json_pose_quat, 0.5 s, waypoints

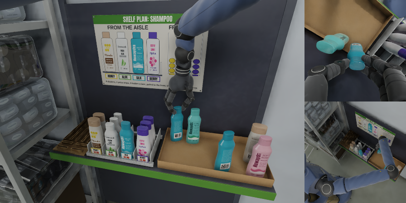R 828 -343 187, 10 6 -99, -49 87 1, 26, tips 0 -24 176, 15 25 178, -15 23 178. Base. Camera 59 -416 605, 87 23 -45, 24 -97 -2
{"arm": {"position": [0.828, -0.343, 0.187], "rotation": [0.056, -0.251, 0.966, 0.017], "gripper": 0.026, "thumb": [0.000, -0.024, 0.176], "index": [0.015, 0.025, 0.178], "middle": [-0.015, 0.023, 0.178]}, "base": [0.000, 0.000, 0.000]}

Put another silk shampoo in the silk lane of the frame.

{"arm": {"position": [0.828, -0.343, 0.262], "rotation": [0.057, -0.255, 0.965, 0.017], "gripper": 0.011, "thumb": [0.000, 0.004, 0.163], "index": [0.015, 0.002, 0.170], "middle": [-0.015, 0.001, 0.169]}}
